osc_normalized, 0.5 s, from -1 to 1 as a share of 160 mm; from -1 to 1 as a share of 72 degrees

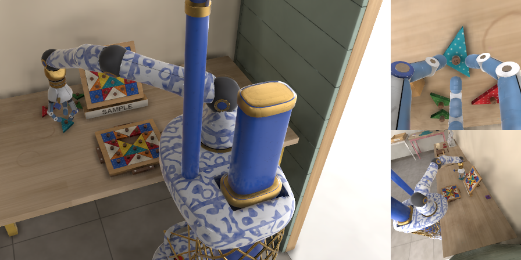R 485 445 45, -2 0 -100, 69 73 -1, 31, tips 0 -23 146, 20 12 146, -20 12 146. Base. Camera -840 502 1107, 68 -31 -67, -39 -92 4

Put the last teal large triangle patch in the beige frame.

[-0.001, 0.008, -0.101, -0.002, 0.001, 0.007, 0.78, 0.000, 0.030, 0.000, -0.026, -0.020, 0.000, 0.020, -0.013, 0.000, 0.000, 0.000, 0.000]
